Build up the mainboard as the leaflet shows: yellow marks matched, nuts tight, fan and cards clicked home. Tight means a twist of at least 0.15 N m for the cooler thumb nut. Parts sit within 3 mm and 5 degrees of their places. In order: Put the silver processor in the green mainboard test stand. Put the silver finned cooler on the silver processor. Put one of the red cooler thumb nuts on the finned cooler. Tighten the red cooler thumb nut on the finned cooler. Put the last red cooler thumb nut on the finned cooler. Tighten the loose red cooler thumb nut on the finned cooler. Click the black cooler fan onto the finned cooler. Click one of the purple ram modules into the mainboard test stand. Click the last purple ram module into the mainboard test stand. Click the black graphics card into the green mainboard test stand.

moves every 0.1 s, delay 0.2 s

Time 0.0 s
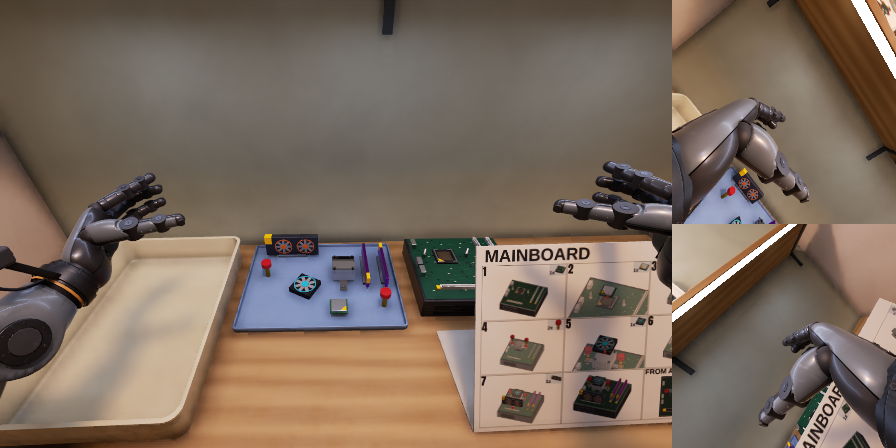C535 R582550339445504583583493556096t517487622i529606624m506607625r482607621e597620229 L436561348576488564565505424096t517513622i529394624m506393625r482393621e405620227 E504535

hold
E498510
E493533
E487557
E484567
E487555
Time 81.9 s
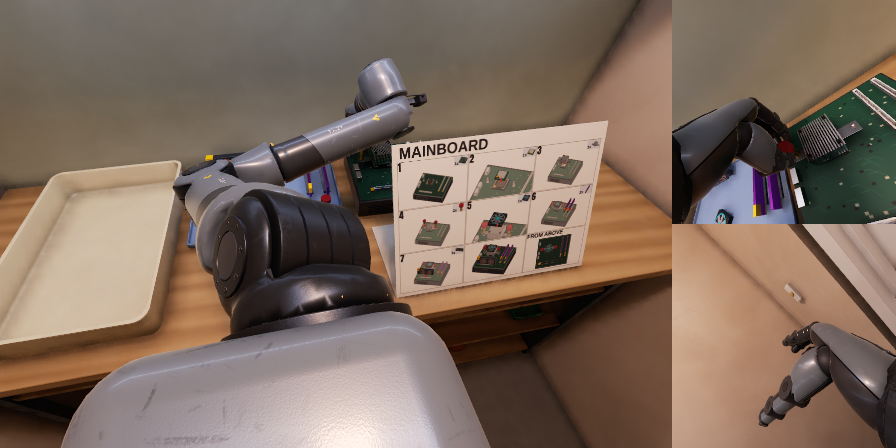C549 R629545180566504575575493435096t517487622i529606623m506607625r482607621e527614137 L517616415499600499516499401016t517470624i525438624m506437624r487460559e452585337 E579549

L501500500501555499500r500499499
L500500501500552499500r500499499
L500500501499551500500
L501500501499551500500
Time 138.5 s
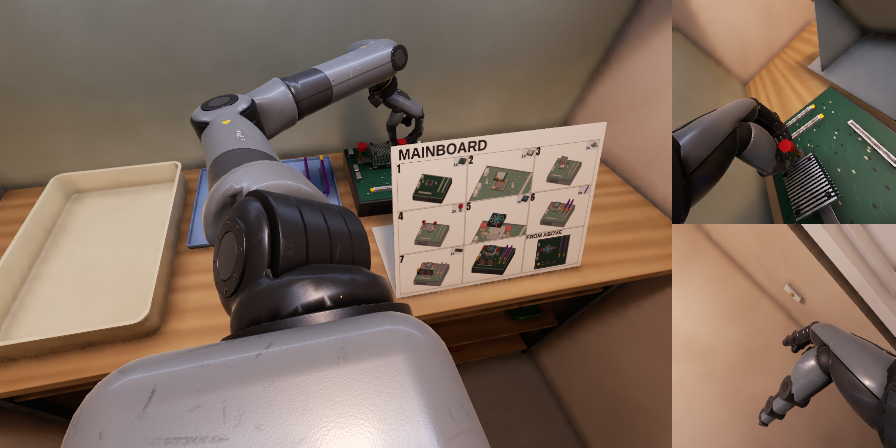C549 R629546179566504575575493435096t517487622i529606623m506607625r482607621e526615137 L541617420500600501400500503016t518470623i525437624m506438625r486457556e468567352 E579549

L500499499500518500500
L500499499499510500500
hold
hold
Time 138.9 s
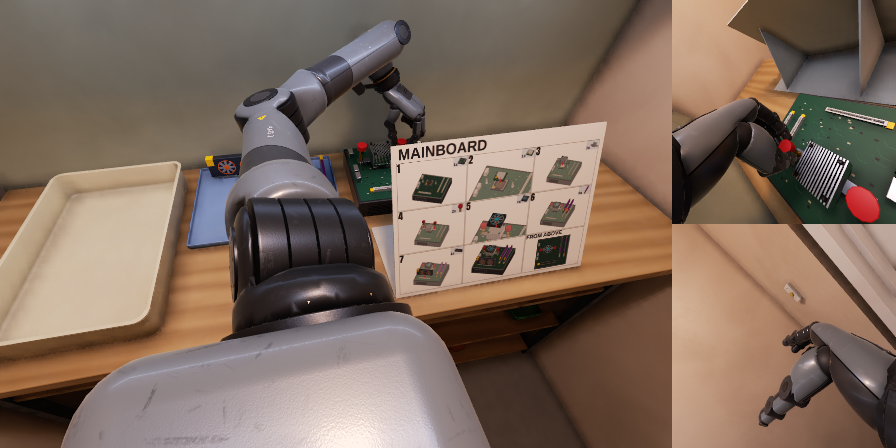C549 R629546179566504575575493435096t517487622i529606623m506607625r482607621e526615137 L541616420500600501407500537016t518470623i525437624m506438625r486457556e477567355 E579549

hold
L500499499500495500500t500490497i500506498m500505498
L500499499500488500500t500498500i500501500m500501500
L500500500500479500500t500501500i500499500m500499500
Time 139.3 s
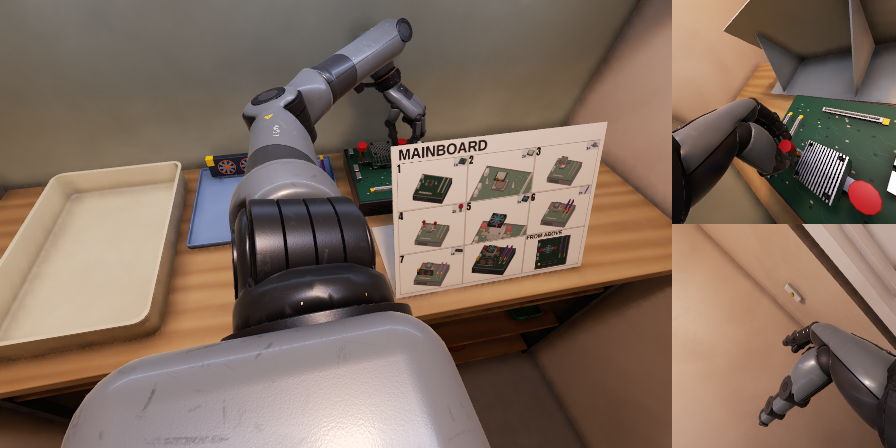C549 R629546179566504575575493435096t517487622i529606623m506607625r482607621e526615137 L541616419500600500408500539016t517470623i525437624m506438625r486457556e477567355 E579549

L500500500500469500500t501501500i500498500m500499500e465497490
L500500500500461500500t501501500i500498500m500498500
L500500499500456500500t501502500i500497500m500498500
L500500500500454500500t500504500i500495500m500494500r500501503e469491486
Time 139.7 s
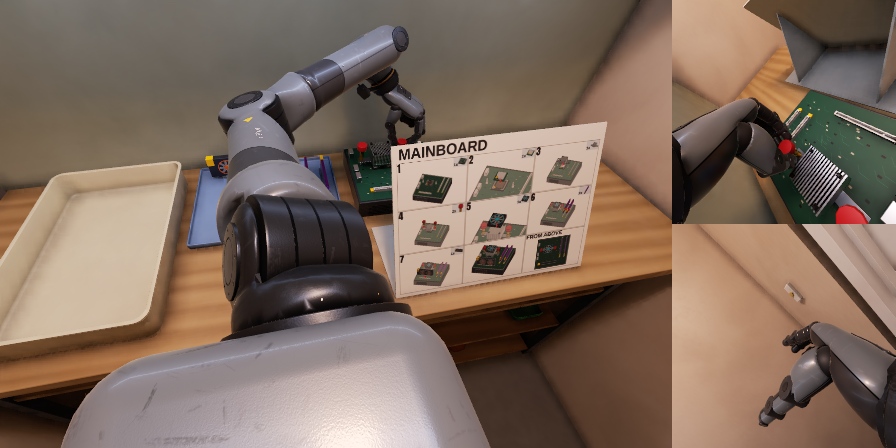C549 R629545180566504575575493435096t517487622i529606623m506607625r482607621e527615137 L541616419500600500400500503020t517472624i525435624m506436625r486457556e464565351 E579549

L501500499500455500500r500502506e480506488
L501500500500455499500i500498500r500503507
L502500501501454499500r500501506
L501501500501453500500r500500504
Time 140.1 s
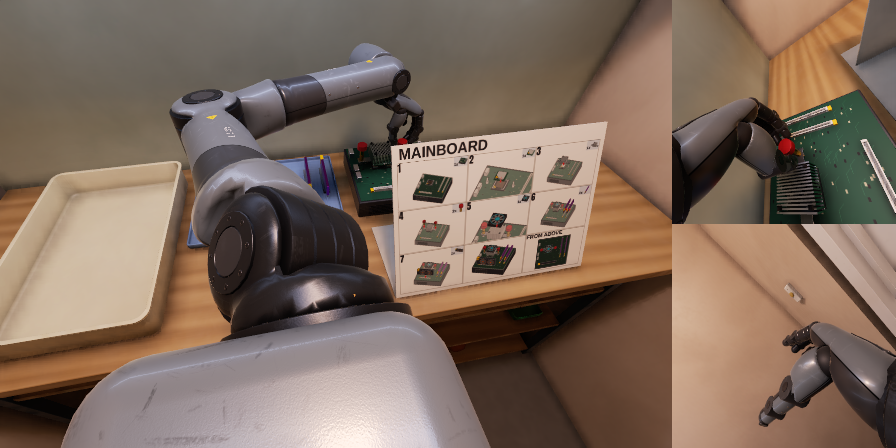C549 R629546180566504575575493435096t517487622i529606623m506607625r482607621e527615137 L542616419500600499421499439029t517476624i526430624m506430625r487459561e454565346 E579549

L501500500500449501500r500500503
L501500501500445501500
L501500501500443501500
L500500502500441501500e544496518
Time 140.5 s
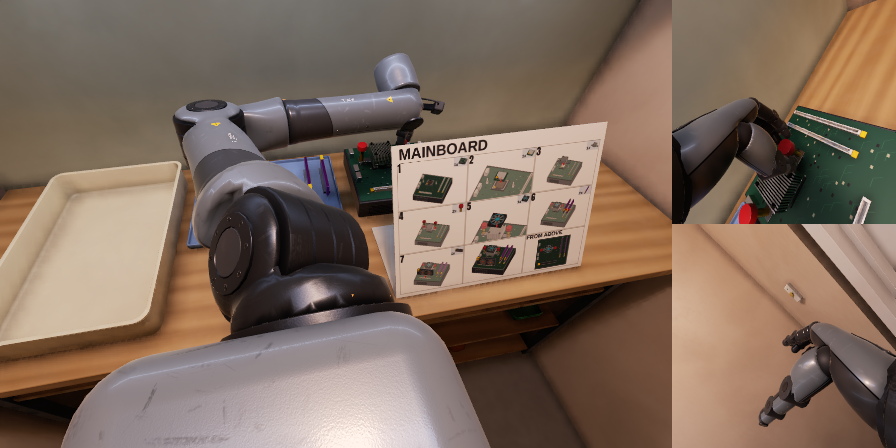C549 R629546180566504575575493435096t517487622i529606623m506607625r482607621e527615137 L542617419501600499473499404030t517476624i526430624m506430625r487459566e457567347 E579549

L499499502500446501500t500495500i500504500m500506499
L499497501500456502500
L499498500500468502500t500495500i500504500m500506500
L499499500500480501500t500499500i500504500m500505500
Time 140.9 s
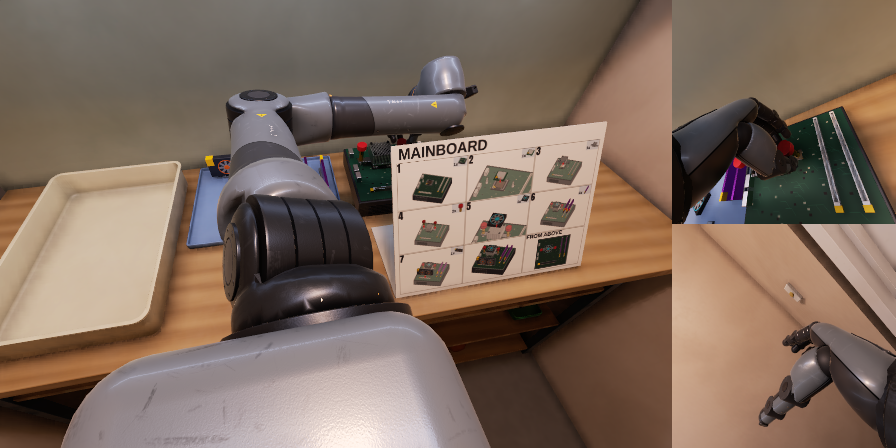C549 R629546179566504575575493435096t517487622i529606623m506607625r482607621e526615137 L542617420502600499560498420025t517474624i525432624m506433625r487460566e478567355 E579549

Lt500501500i500504500m500505500
L499500500500503501500i500504500m500500499
L500500500500515500500i500505500m500499500
L500500500500526500500t500494499i500501500m500503499e475489497
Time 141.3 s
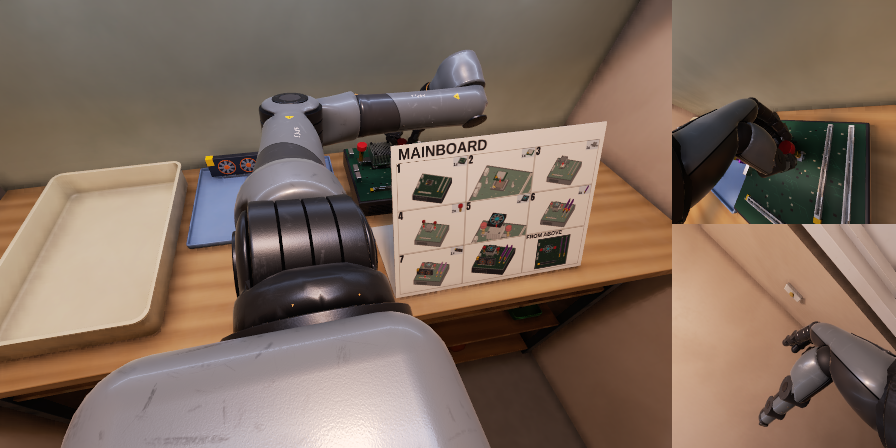C549 R629546180566504575575493435096t517487622i529606623m506607625r482607621e526615137 L541616420501600500578499438020t517473624i525436625m506437625r487460566e483569356 E579549

L500500499500538500500t501485496i500505498m500508498r500500498
L500500498500549500500t501480494i499507497m500510496r500500497
L500500499500556499500t501480494i499509497m500510496
L500499499500558499500t500479493i499511496m500512495r500500497e459505481
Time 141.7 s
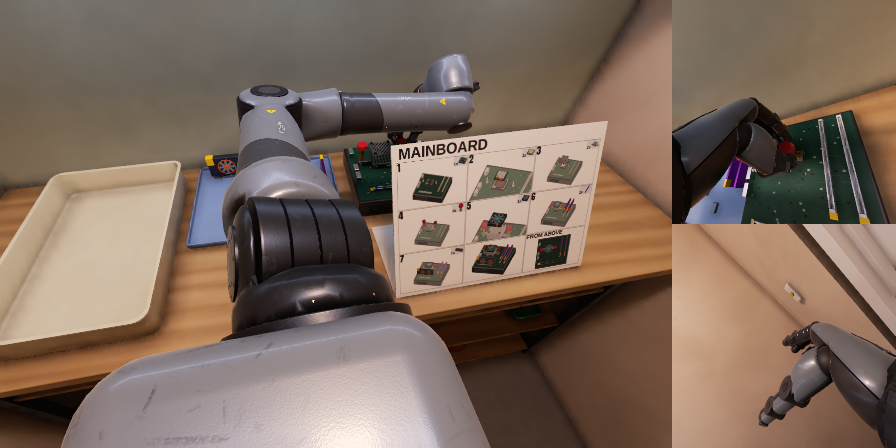C549 R629545180566504575575493435096t517487622i529606623m506607625r482607621e527615137 L542616420500600499541499409016t518471623i525437625m506438625r487460565e468565352 E579549

L499499499501556500500t501476492i499512496m500513495r500500497
L499499500501552500500t501474490i499514495m500514494r500500497e479497489
L499499499500548499500r500500497e487487495
L499499500500545499500
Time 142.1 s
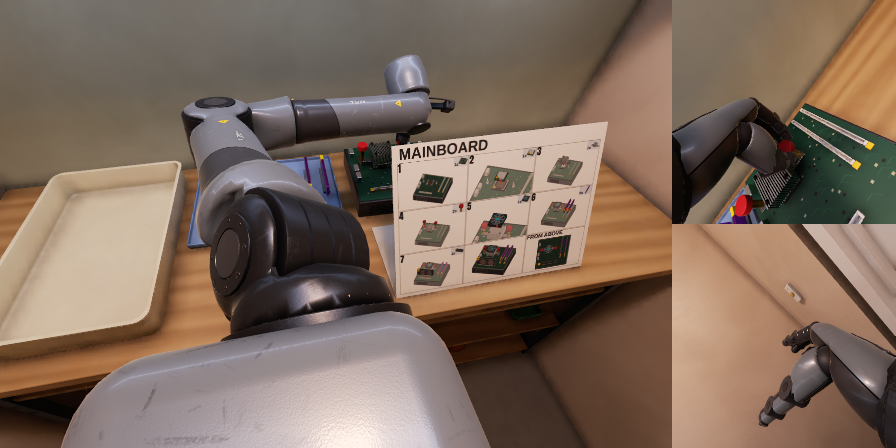C549 R629545179566504575575492435096t517487622i529606623m506607625r482607621e527615137 L542617419500600499468499405015t518470623i525438624m506439624r487460562e457566347 E579549

L499499500500544499500r500499497
L499499500500544499500t498475491
L499499500500546499500
L500499499500547500500r500499499
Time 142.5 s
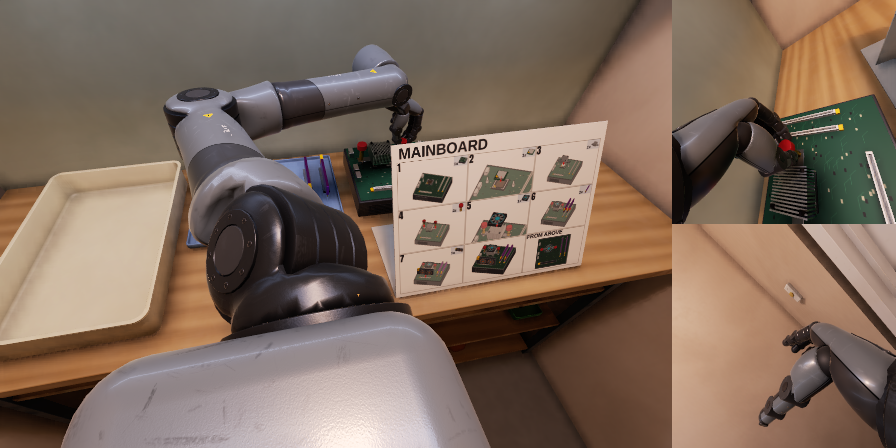C549 R629545179566504575575493435096t517487622i529606623m506607625r482607621e527615137 L541616419500600500411500454014t521469623i525437624m506439624r487459558e457564347 E579549

L500499499500544500500
L500499499499538500500t495476491r500499499
L500499499499528500500
L500499498500519500500t492476490i499516494
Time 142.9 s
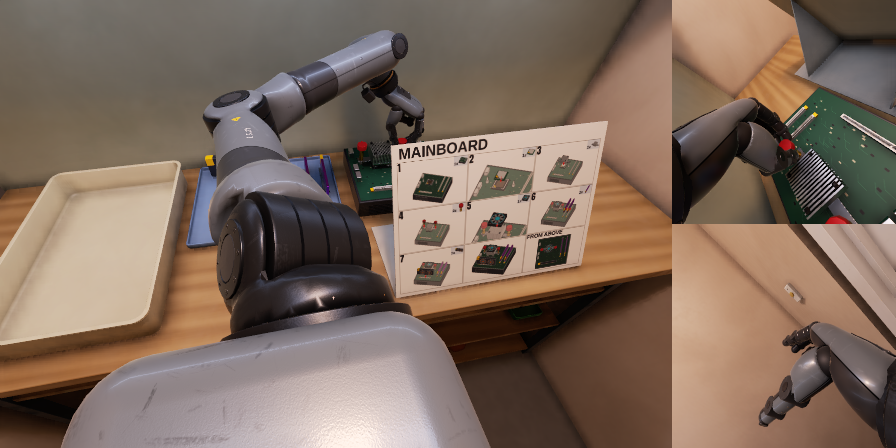C549 R629545179566504575575493435096t517487622i529606623m506607625r482607621e527615137 L541616419500600501402500517014t523469623i525437625m506440624r487458557e472566353 E579549

L499499498500510500500
L499499498500504500500
hold
Lt491476490
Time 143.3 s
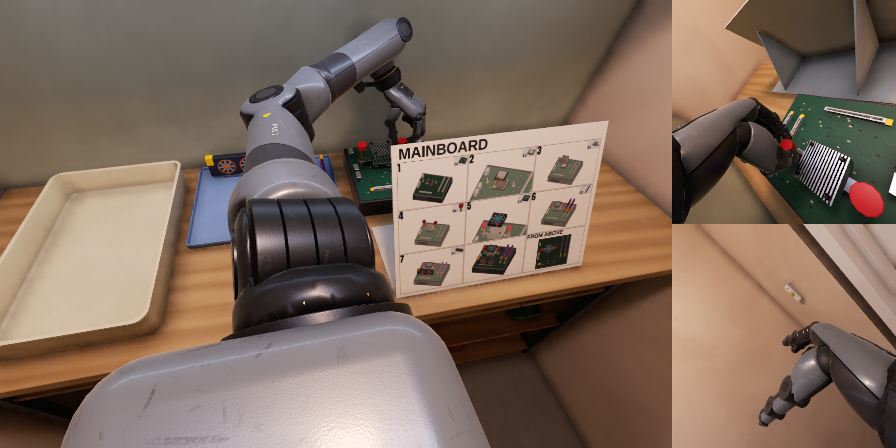C549 R629545179566504575575493435096t517487622i529606623m506607625r482607621e527615137 L541616420500600500408500539013t523469623i525436625m506441624r486458556e478566355 E579549

Lt492479492i499514495m500509495
L499498498500500500500t496491497i500506498m500504498
L499498499500498499500t501500500i500499500m500499500
L499499499500500500500t500501500i500499500
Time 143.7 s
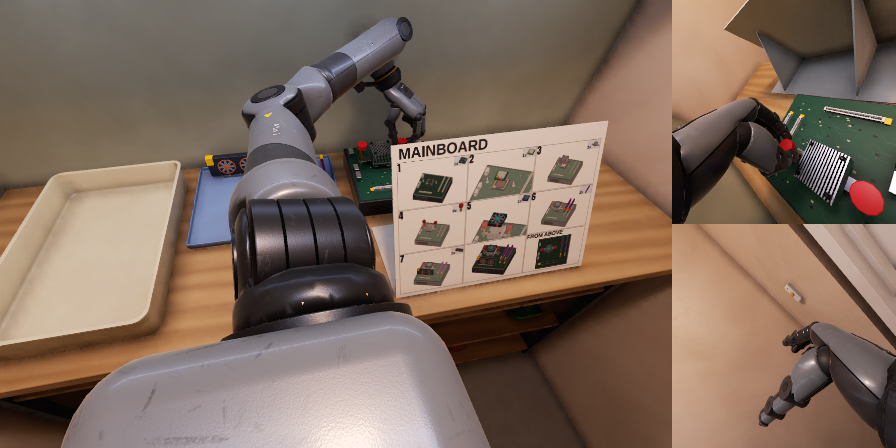C549 R629545179566504575575493435096t517487622i529606623m506607625r482607621e527615137 L541616420500600500408500540014t522469623i525436625m506441624r486458556e478566355 E579549

L500498497500502501500t500501500i500499500m500498500
L500493497500502501500t500502500i500499500m500498500
L499486498
L494479499t498507500i501493500m500491499r500501503
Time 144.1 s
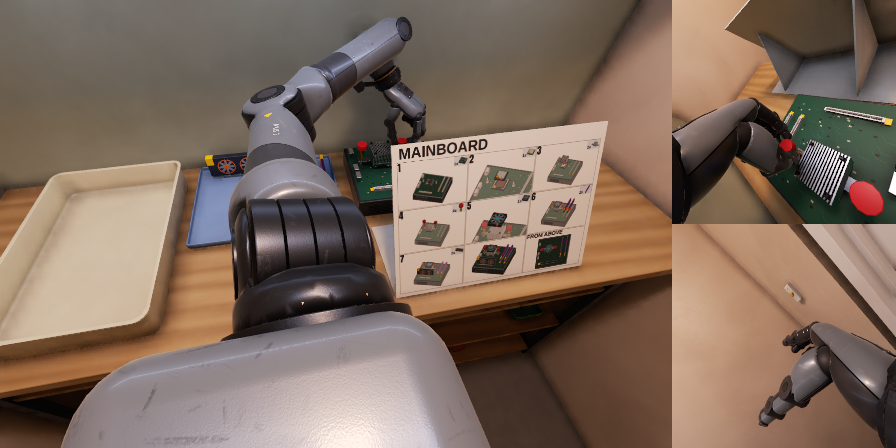C549 R629545179566504575575493435096t517487622i529606623m506607625r482607621e527615137 L541616420500600500408500539019t523471623i525434625m506438625r486458556e478566355 E579549

L487475499t496512500i501488500m500485500r500502506e489487499
L474478499t496516500i501484500m500482500r500502507e480489495
L461484497500499500500t497518500i502483500m500483500r500501506e471495492
L451493495t498515500i501487500m500486500r500500504e466503488
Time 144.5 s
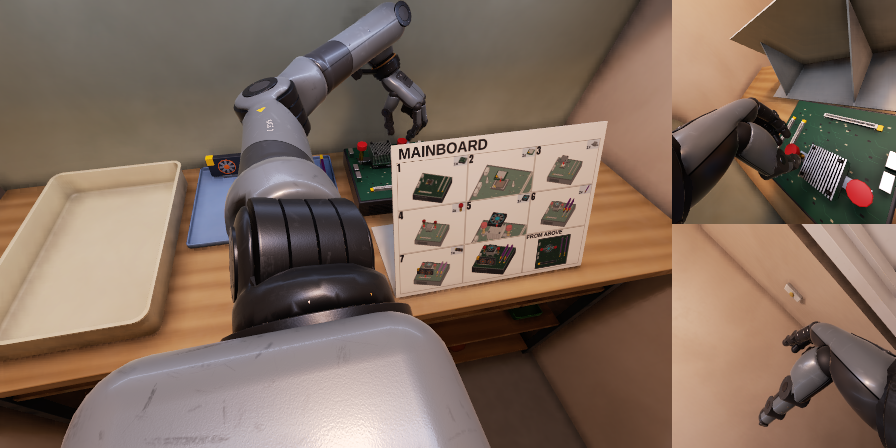C549 R629546180566504575575493435096t517487622i529606623m506607625r482607621e526615137 L537606419500600501408500540038t520480624i526425625m506426624r487459561e473561354 E579549

L445497493500499500500r500500503e464507485
L444501492t499504500e465508482
L444505490499498501500e467507481
L444508488e469508479
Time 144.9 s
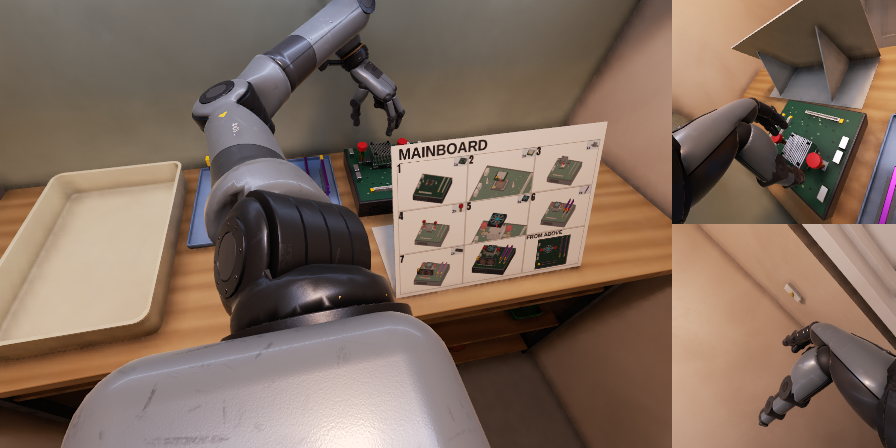C549 R629546180566504575575493435096t517487622i529606624m506607625r482607621e527615137 L519604417501600501408500539070t518496624i528410625m506410624r487460566e461563350 E579549

L445510486499499500500e471509478
L447512484499499500500e472508476
L447514483e475507477
L448515481500499501500e476507475
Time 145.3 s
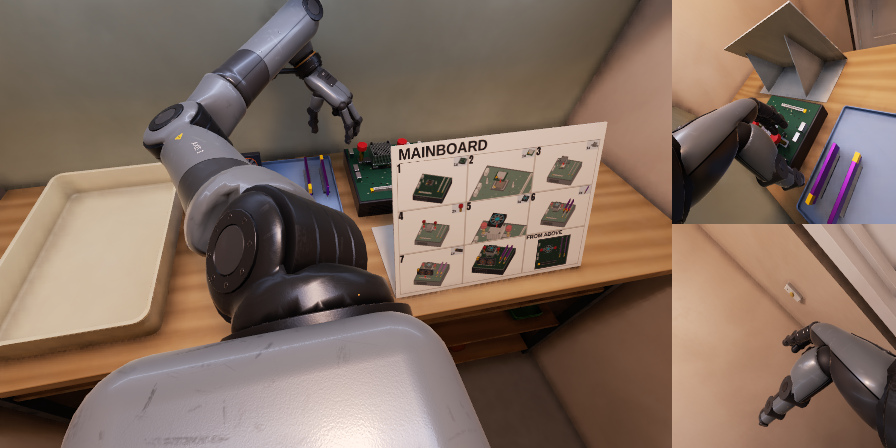C549 R629546180566504575575493435096t517487622i529606623m506607625r482607621e527615137 L494606412501600501407500537072t517498624i528409625m506409624r487460567e447566341 E579549

L450517480500499500500e478507474
L451520479499499500500e481507474
L453522479e484507475
L457525479500499501500e486507477
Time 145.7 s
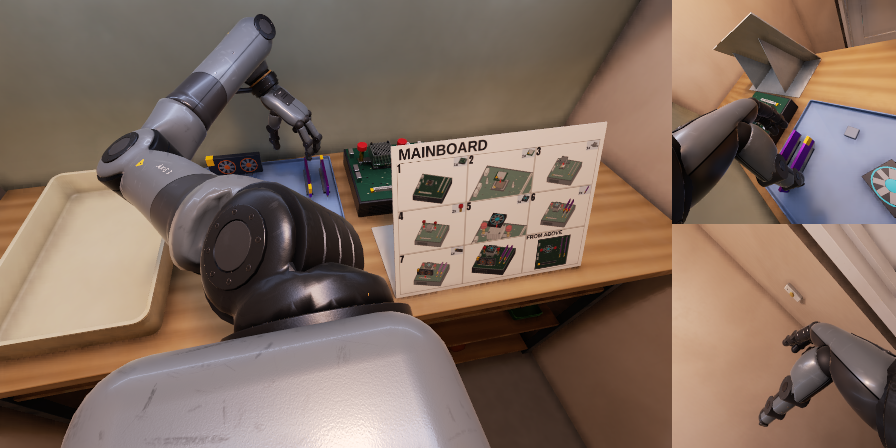C549 R629546180566504575575493435096t517487622i529606624m506607625r482607621e527615137 L469614402501600501406501535072t517498624i528409625m506409624r487460567e434571326 E579549

L462526480500498501500e488506479
L472526484
L480525489
L489521494
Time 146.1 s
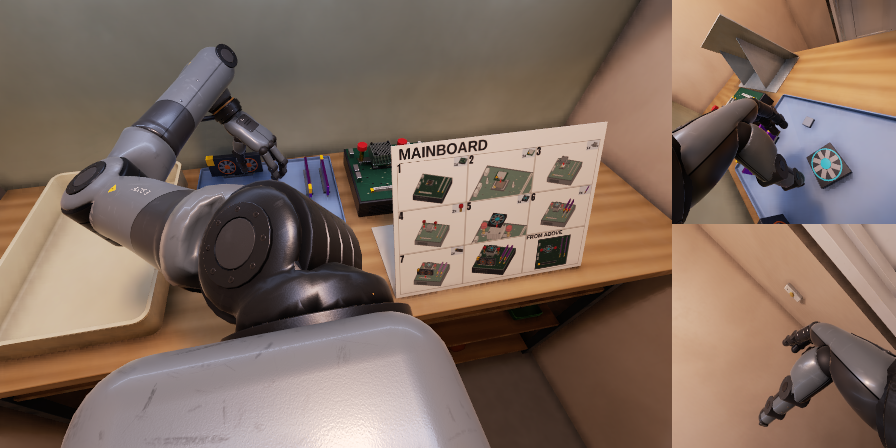C549 R629545180566504575575493435096t517487622i529606623m506607625r482607621e527615137 L453624394500600501406500534072t517498624i528409625m506409624r487460567e430573318 E579549

L495516497
L498509499
L499503499
hold
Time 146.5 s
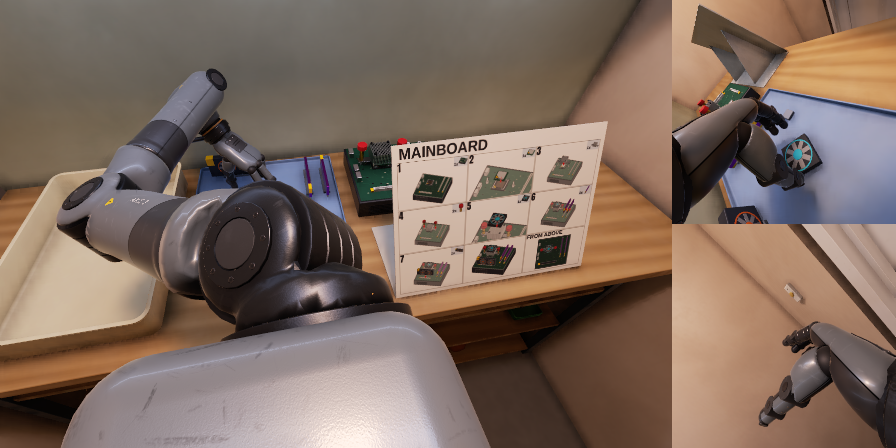C549 R629545179566504575575493435096t517487622i529606623m506607625r482607621e527615137 L447633391500600500406500533072t517498624i528409625m506409624r487460567e429576316 E579549

hold
L501503500
L501507500
L500511499500500501500
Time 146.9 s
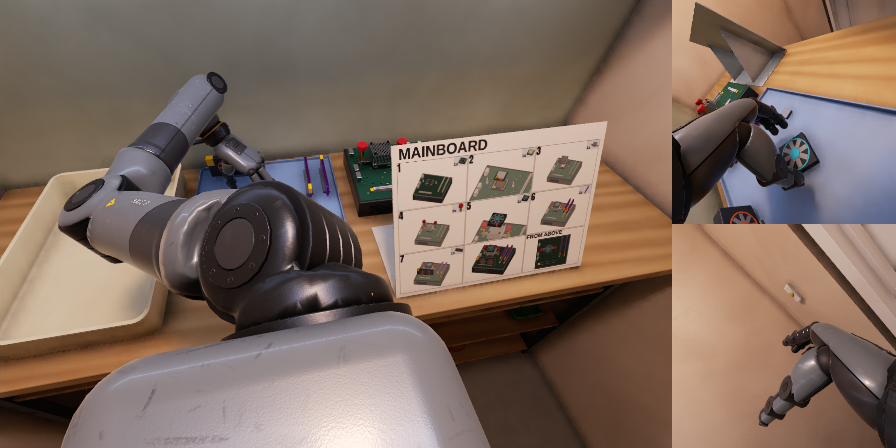C549 R629545180566504575575493435096t517487622i529606624m506607625r482607621e527615137 L446634391500600500406500533072t517498624i528409625m506409624r487460567e430576316 E579549

L500512499t500497500i500502500m500503500
L500511500t500498500i500499500m500501500
L500510500t500493500i500503500m500504500r500500499
L500508500t500498500m500502500r500500501
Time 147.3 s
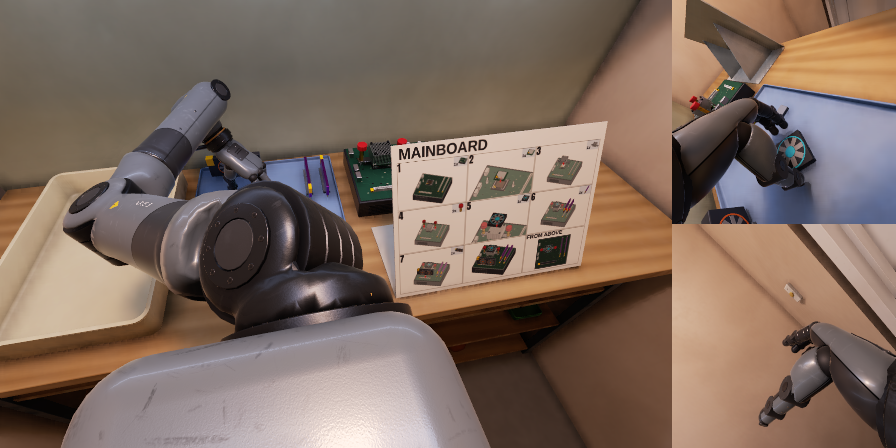C549 R629545180566504575575493435096t517487622i529606623m506607625r482607621e527615137 L447638390499600500406499533071t517497624i528409625m506410624r487460567e430578316 E579549

L500505500t500495500i500502500m500503500r500500499
Lt500499500m500502500r500500501
Lt500496500i500504500m500505500
Lt500496500
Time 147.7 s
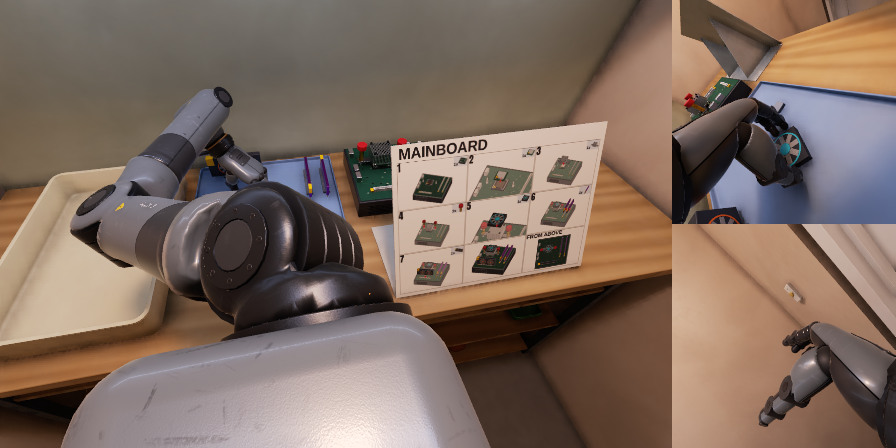C549 R629545180566504575575493435096t517487622i529606624m506607625r482607621e527615137 L447641391499600500406499533064t517493624i527412625m506413624r487460567e431579316 E579549

Lt500496500m500505500
Lt500496500i500504500m500505500
Lt500496500m500505500
Lt500501500i500504500m500499500
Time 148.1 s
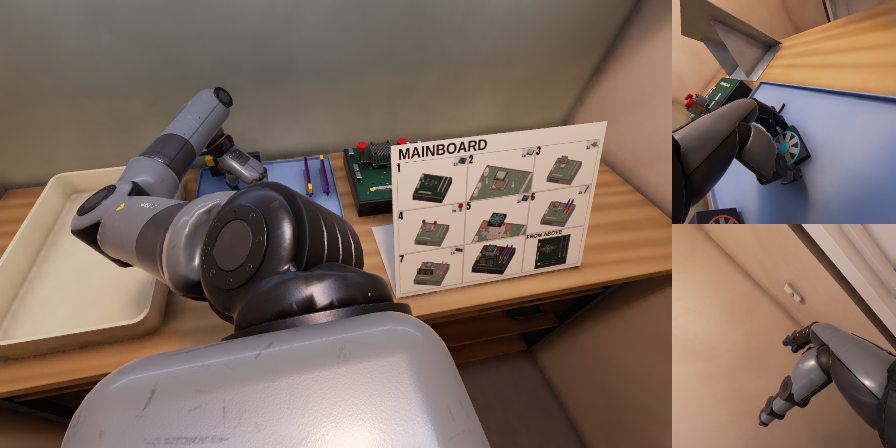C549 R629546180566504575575493435096t517487622i529606623m506607625r482607621e527615137 L447641391500600500406500533057t517489624i527414625m506417624r487460567e431579316 E579549

Li500505500m500499500
hold
Li500505500
Li500505500
hold
Li500505500
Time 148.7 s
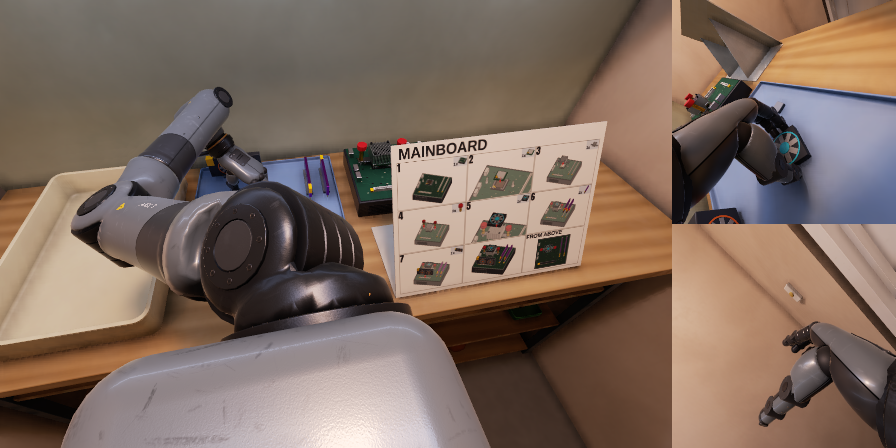C549 R629545180566504575575493435096t517487622i529606623m506607625r482607621e527615137 L447641391500600500406500533055t517490624i527418625m506418624r487460567e431579316 E579549

Lt500494500i500502500m500502500r500500499
Lt500488499i500505499m500505499r500500497
L500500501t501483498i499508499m500507499
L500493501t501485498m500507499r500500497
L501484501500499500500t501484498i499510499m500509499r500500497
L506475503500495500500r500500497
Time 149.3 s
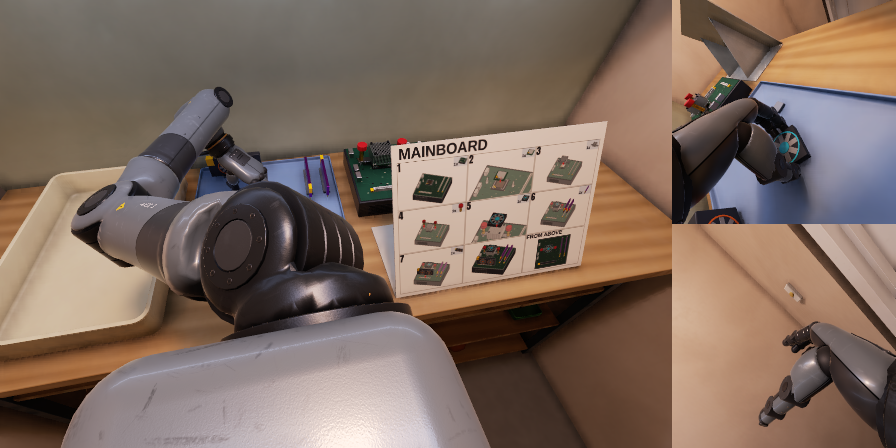C549 R629545180566504575575493435096t517487622i529606623m506607625r482607621e527615137 L447641391499600500406499533051t517487624i527419624m506419624r487460564e431579316 E579549

L512468506500490500500r500500497e498501495
L520465511500483500500e500507494
L528466516500477500500r500500497e504513495
L535469518500472500500e509520497
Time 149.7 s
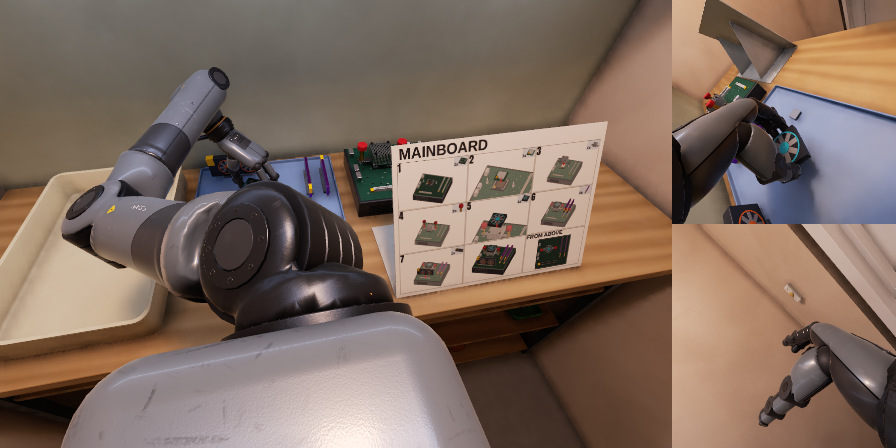C549 R629545180566504575575493435096t517487622i529606623m506607625r482607621e527615137 L451629393499600500403499523051t517487624i527419624m506419624r487460561e430578315 E579549

L538472519501469500500e511522498
L540476518501469500500r500499499
L541479517500469499500
L542483516500469499500
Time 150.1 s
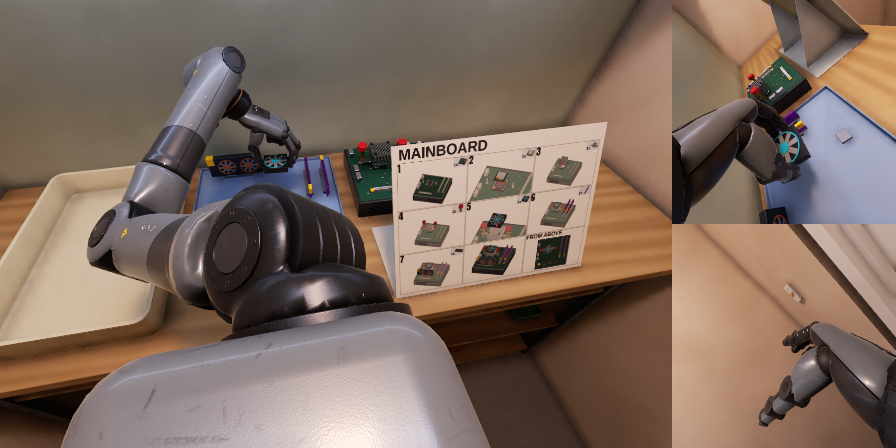C549 R629546180566504575575493435096t517487622i529606624m506607625r482607621e526615137 L466616401499600500402499480051t517487624i527419624m506419624r487460558e433585313 E579549

L543485516501468500500r500499499
L544487515501468500500
L545489513500469500500
L545492512500469500500
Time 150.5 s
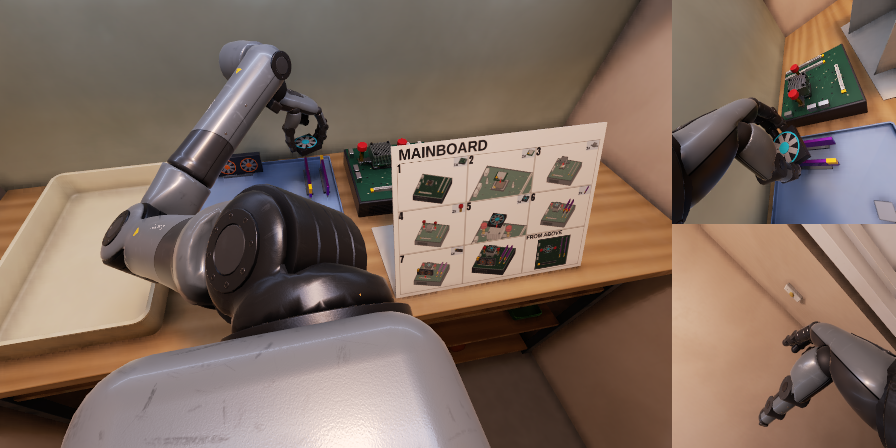C549 R629546180566504575575493435096t517487622i529606624m506607625r482607621e527615137 L484609408499600500422499437051t517487624i527419624m506419624r487458557e435588315 E579549

L545494512501469500500
L547497511501469500500
L547500509500469500500
L544503508500471500500
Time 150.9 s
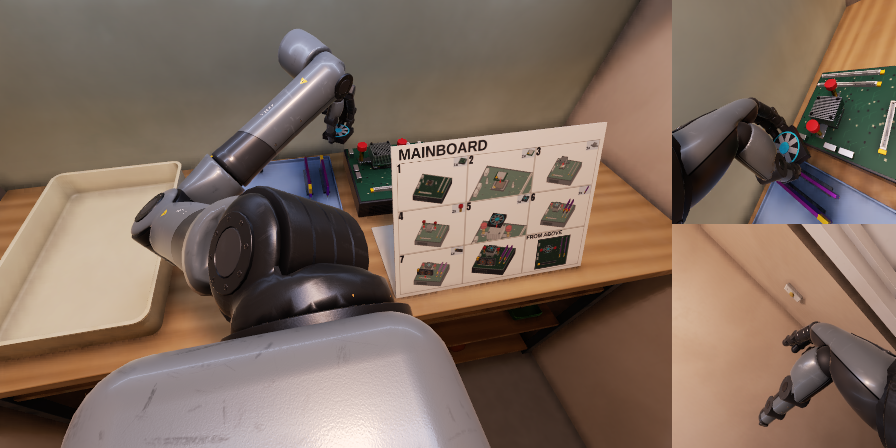C549 R629546180566504575575493435096t517487622i529606623m506607625r482607621e527615137 L504605414500600500460500409051t517487624i527419624m506419624r487458557e441589323 E579549

L540506506501473500500
L534510504501477500500e526494523
L527514503501482500500e520493518
L516515502500489500500
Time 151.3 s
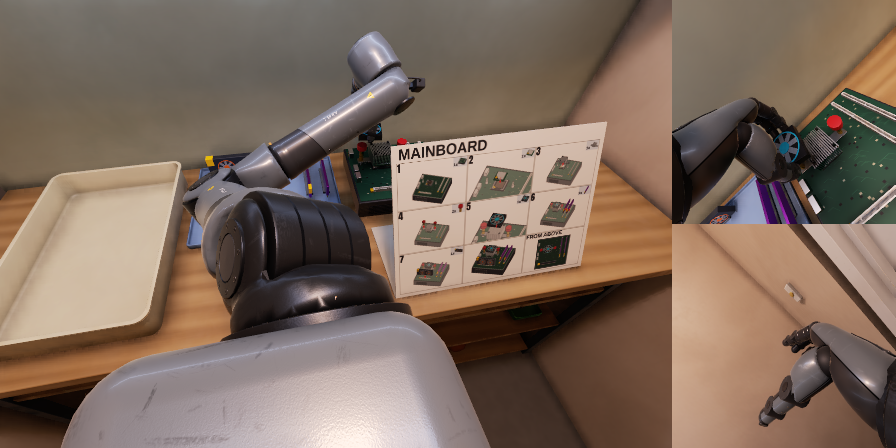C549 R629546179566504575575493435096t517487622i529606623m506607625r482607621e526615137 L522607417500600500501500400051t517487624i527419624m506419624r487458557e455589336 E579549

L508514501500495500500
L502508500
L500503499
hold
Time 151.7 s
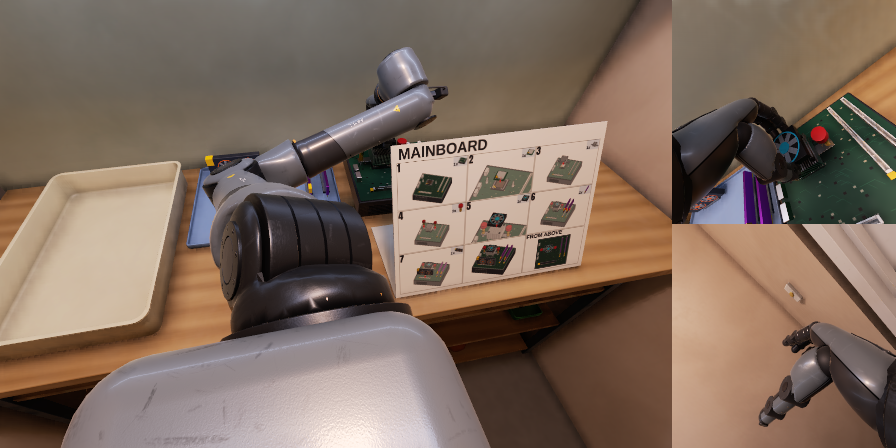C549 R629545179566504575575493435096t517487622i529606623m506607625r482607621e527615137 L529613418500600500516500401051t517487624i527419624m506419624r487458557e461588341 E579549

hold
Lt502484498r500499499
Le492485504
Le485469508
L499499500e485462509
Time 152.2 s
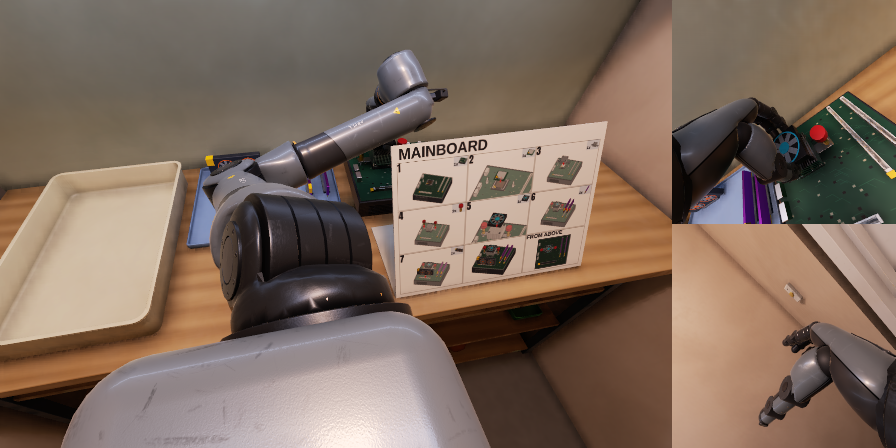C549 R629545180566504575575493435096t517487622i529606623m506607625r482607621e527615137 L529613418500600500516500401051t517487624i527419624m506419624r486458557e461588341 E579549

Le488462508
L500499500e490461507
Le493461506
Le497463505
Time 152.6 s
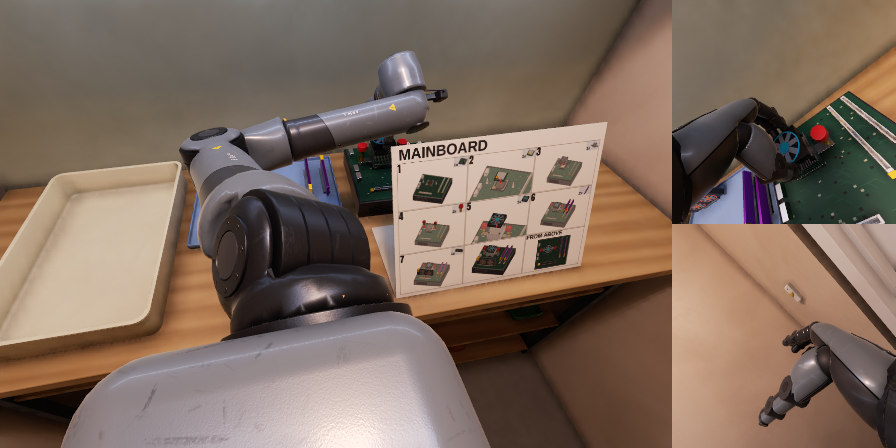C549 R629546180566504575575493435096t517487622i529606624m506607625r482607621e527615137 L529613418499600500516500401051t517487624i527419624m506419625r486457556e455574344 E579549

Le499462504
L500499500e501463503
Le502476502
Re499499499
